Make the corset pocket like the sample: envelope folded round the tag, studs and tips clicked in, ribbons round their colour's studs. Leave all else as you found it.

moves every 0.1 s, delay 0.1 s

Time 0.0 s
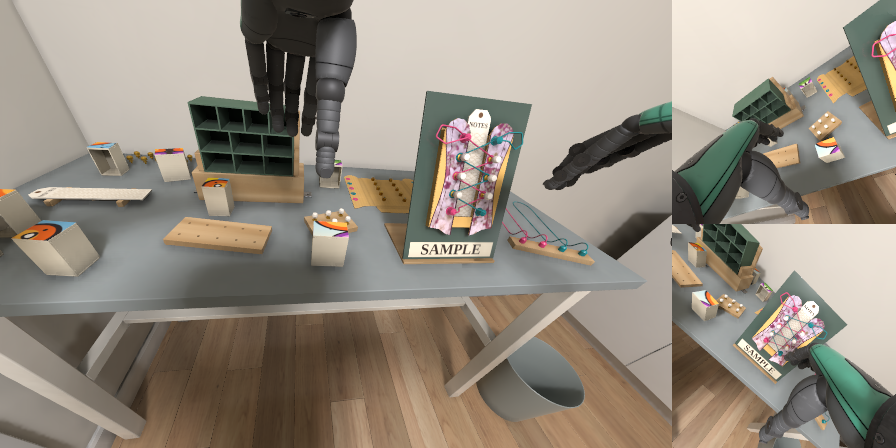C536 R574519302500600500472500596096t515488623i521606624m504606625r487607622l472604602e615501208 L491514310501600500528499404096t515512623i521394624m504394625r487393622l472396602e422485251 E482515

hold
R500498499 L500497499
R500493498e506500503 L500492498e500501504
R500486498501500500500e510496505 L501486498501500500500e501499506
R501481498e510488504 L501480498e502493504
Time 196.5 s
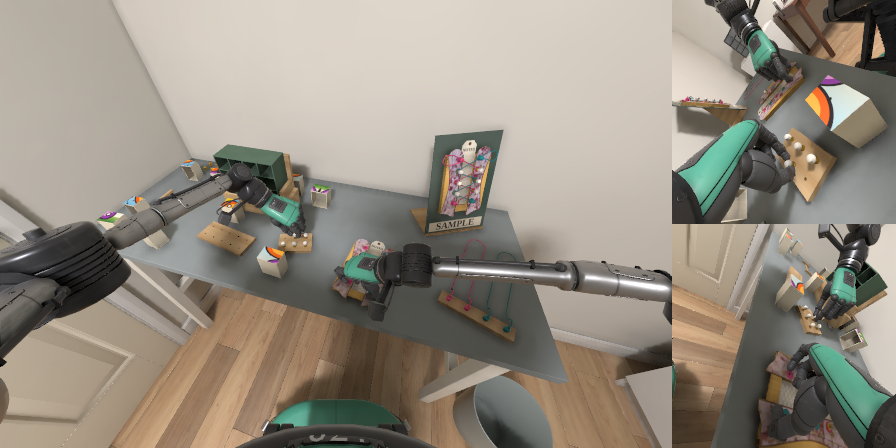C546 R509626320501600503421499562035t515512611i515582612m507543575r490540566l479539559e603551277 L464623363514598517407507537002t515466624i516441626m506456574r490460566l478461559e411557292 E500541

Lt500492497i501508497m500500497r500500497l501499498
Ri501500502 Lt501489496i502510496
Lt501490497m500500497r500500497l501500497
L500499501t501489497i502510497m500500497r500500497l500500498
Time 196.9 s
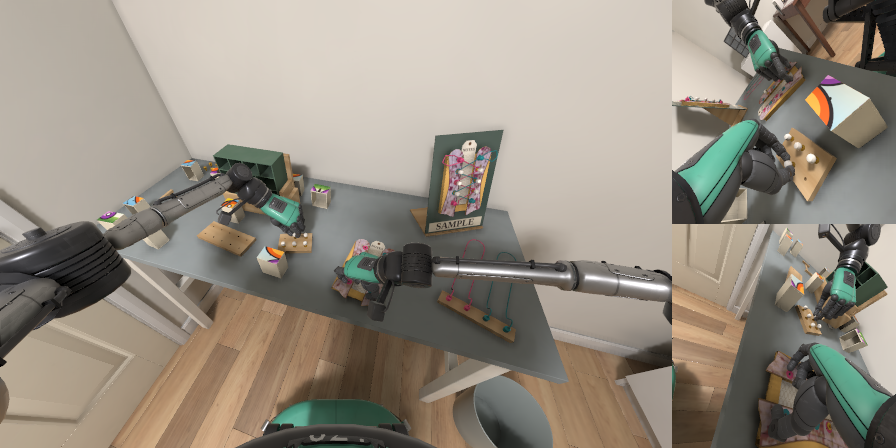C546 R509626320501600503421499562035t515512611i515581612m507543575r490540566l479539559e603551277 L464623363514598517407507537000t515465624i516443625m506456571r490459563l479460557e411557292 E500541

L500492501t501490497m500500497l500500498
L501485500m500500497r500500497l500500498e493491501
Rt500501501 L505480499m500500497l501499498
L513481496500502500500m500500497r500499497l500499498
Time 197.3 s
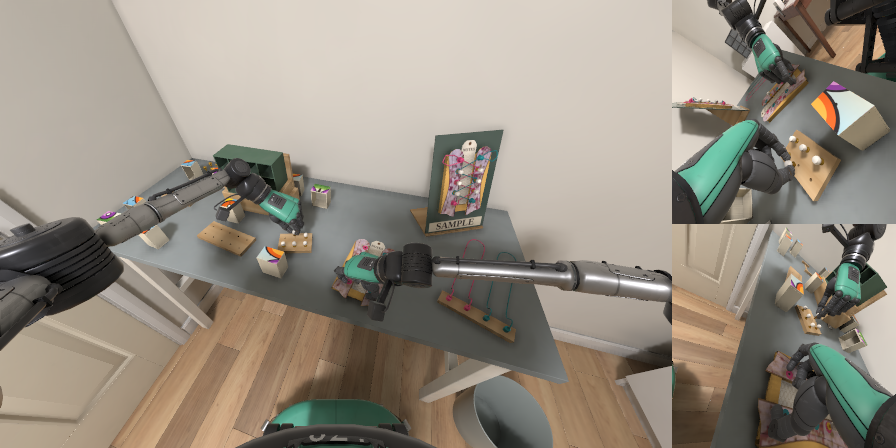C546 R509625320501600503421499562035t515512611i515581612m507543575r490540566l479539559e603551277 L465617363514598517407507536000t515464624i517443625m506456567r490460560l479460554e408554292 E500541

L528487492500504500500
L544494487499506500500m500500497r500499498l500500498
Ri500501501 L553499484499507500500
L555500483500507500500e520501508
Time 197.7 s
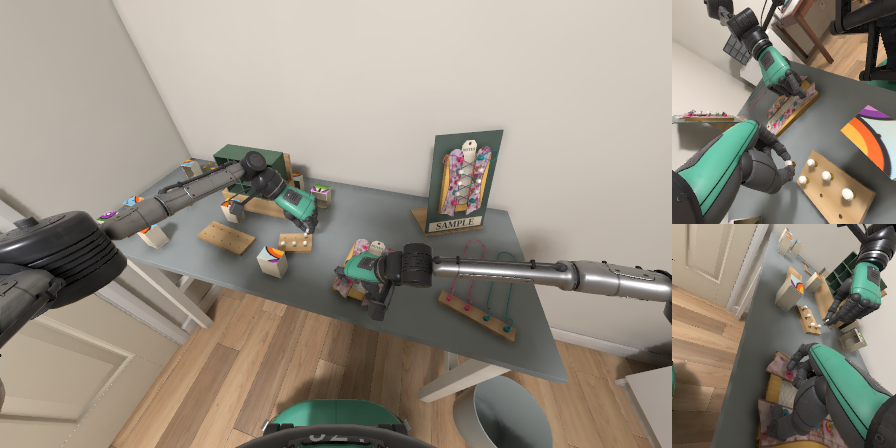C546 R509625320501600503421499562035t515512611i515581612m507543575r490540566l479539559e603551277 L481613357515598515410507544000t515464624i517443625m506456564r490459557l479459552e413554294 E500541

L554501482500507499500m500499499r499499499l500499499e523500509
R502508499 L554503482500507500500
L552506484500506500500
L546509486500506500500
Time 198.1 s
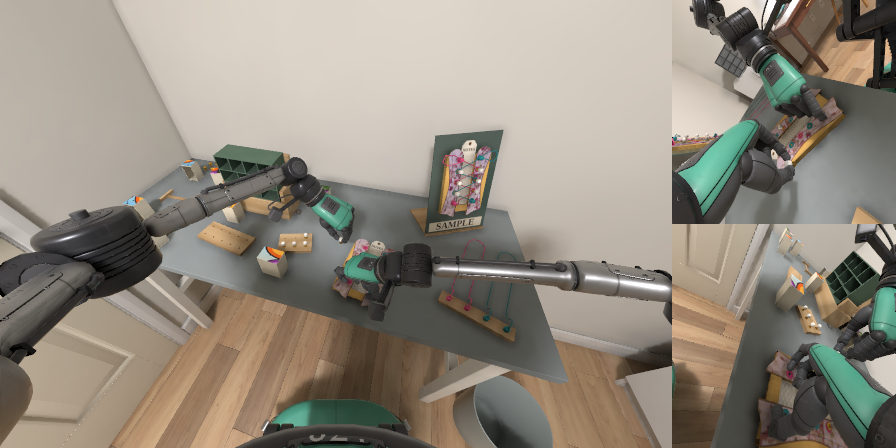C546 R509626320501600503421499562035t515512611i515582612m507543575r490540566l479539559e603551277 L505615350516598514415507552001t515464624i517443625m506455563r490458556l478458551e425555298 E500541

L532513490500504499500
R502508499 L518516494500502499500
Ri500500501 L507511498
hold
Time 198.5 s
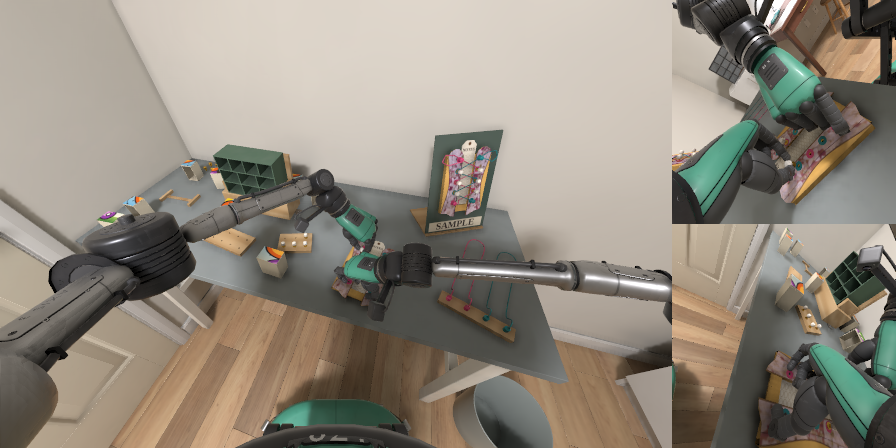C546 R509626320501600503421499562035t515513611i515582612m507543575r490540566l479539559e603551277 L514620346517598513417507556001t515464624i517443625m506455563r490458556l478458551e432558298 E500541

L500501501
Ri500499502
hold
Rt500500501 L498502501
L497504501
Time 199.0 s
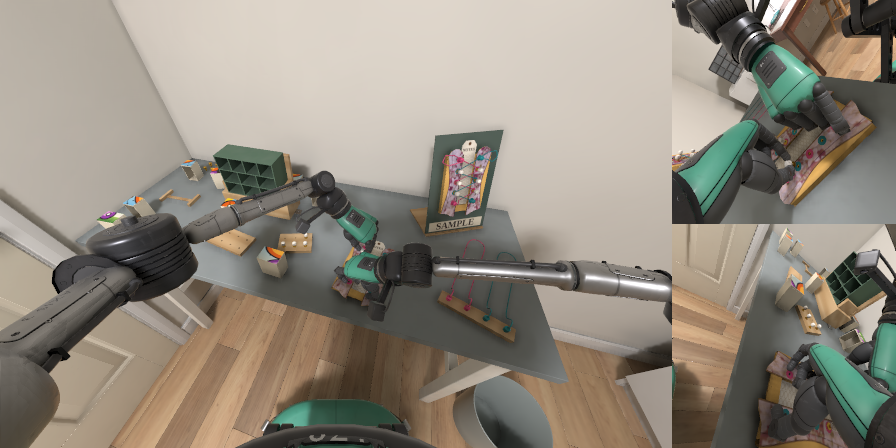C546 R509626320501600503421499561035t515512611i515581612m507543575r490540566l479539559e603551277 L514620346518598513417507556001t515464624i517443625m506455563r490458556l478458551e432558298 E500541

L499505501
Ri500500501 L502504501
L503503501
hold
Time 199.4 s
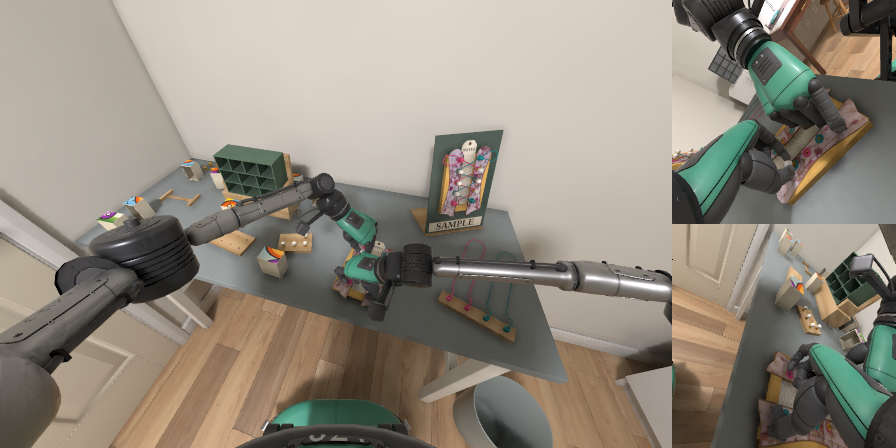C546 R509626320501600503421499561035t515512611i515581612m507543575r490540566l479539559e603551277 L514622346518598513417507556001t515464624i517443625m506455563r490458556l478458551e433559298 E500541

L500502501
L498503502
hold
L500504501
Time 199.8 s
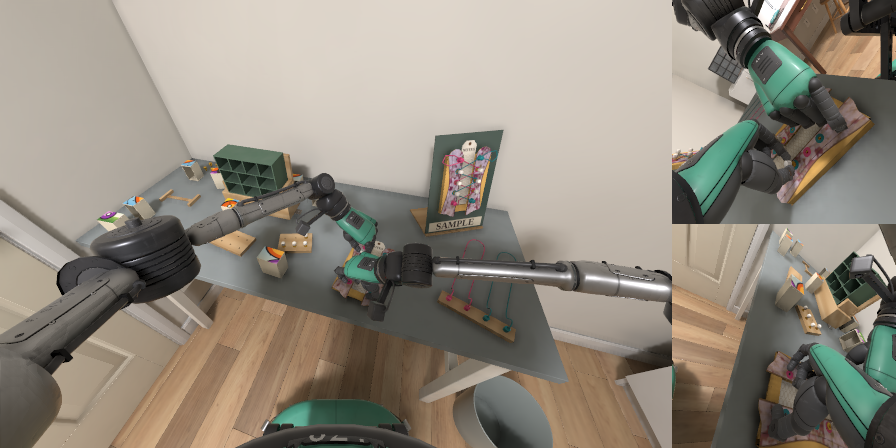C546 R509626320501600503421499561035t515512611i515582612m507543575r490540566l479539559e603551277 L514622347518598513417507556001t515464624i517443625m506455563r490458556l478458551e433559298 E500541

L501503500
L501504500
Ri501499501
Rt501500500 Lt503490497i501510496r500499499
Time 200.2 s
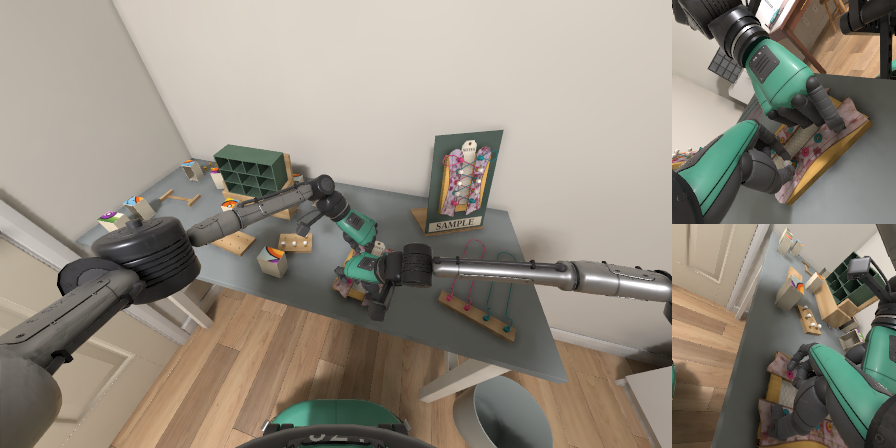C546 R509626320501600503421499562035t515512611i515582612m507543575r490540566l479539559e603551277 L514623347518598513417507556001t515465624i517443625m506455563r490458556l478458551e433559298 E500541

hold
hold
L500501501
L500500502
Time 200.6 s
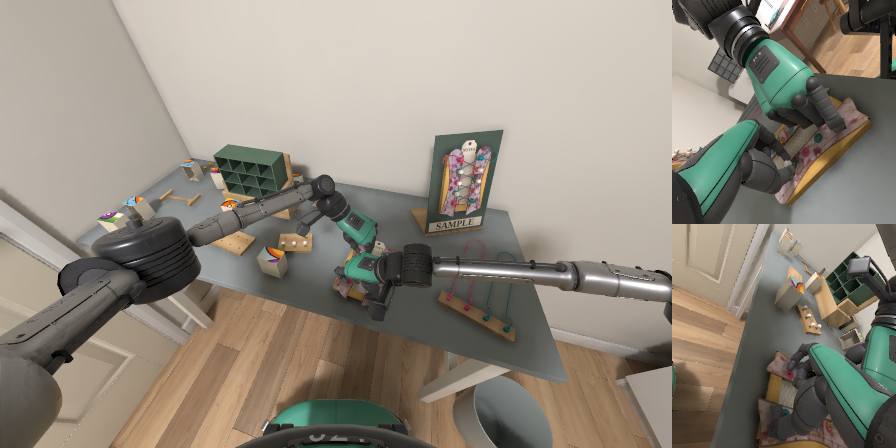C546 R509626320501600503421499562035t515512611i515582612m507543575r490540566l479539559e603551277 L514623346518598513417507556001t516465624i516443625m506455563r490457556l478458551e433559297 E500541

L499500502
Rt500500501
L500501502
L501501502t500490497
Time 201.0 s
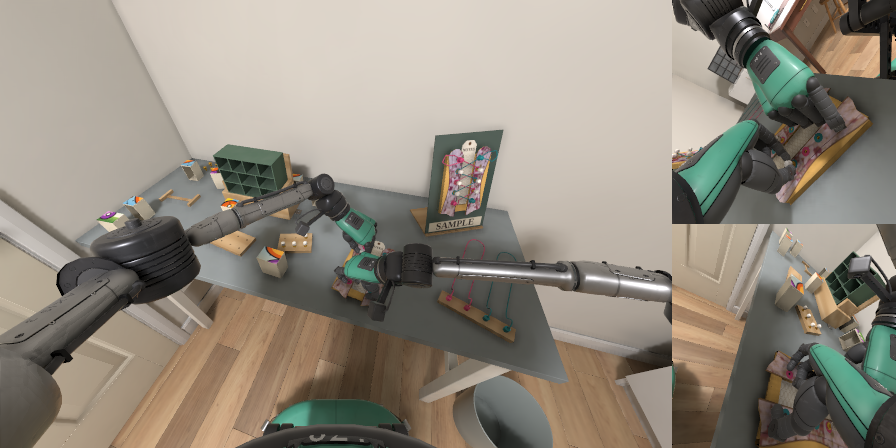C546 R509626320501600503421499562035t515512611i515582612m507543575r490540566l479539559e603551276 L514622347518598513417507556001t517465624i516443625m506455563r490457556l478458551e433559297 E500541

L501501501
L501501500
hold
L500502500
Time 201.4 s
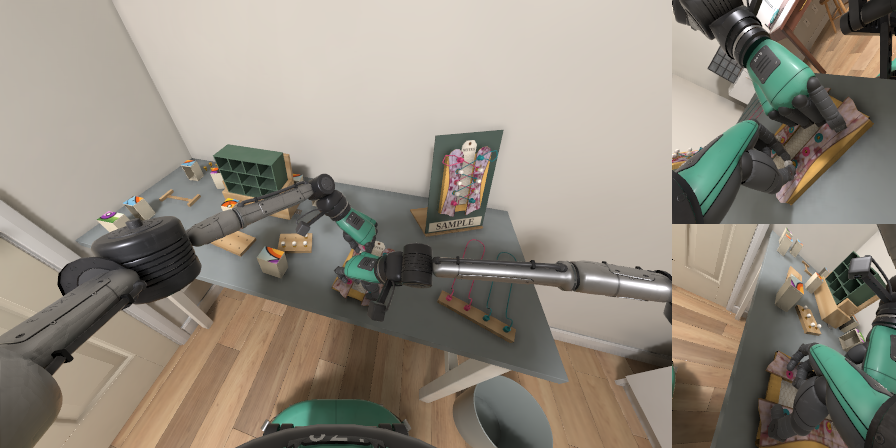C546 R509626320501600503421499562035t515512611i515582612m507543575r490540566l479539559e603551276 L514622347518598513417507556001t516465624i516443625m506455563r490457556l478458551e433559297 E500541

hold
L500502501
L501503501
Ri500499502 Le501497502
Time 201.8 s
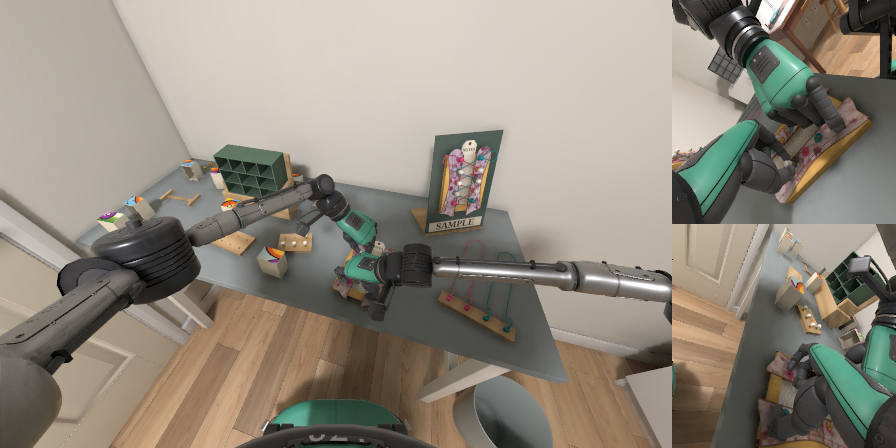C546 R509626320501600503421499562035t515512611i515582612m507543575r490540566l479539559e603551277 L514623347518598513417507556001t516465624i516443625m506455563r490457556l478458551e433559297 E500541

L501503500
hold
Rt500500501
hold
L500500501
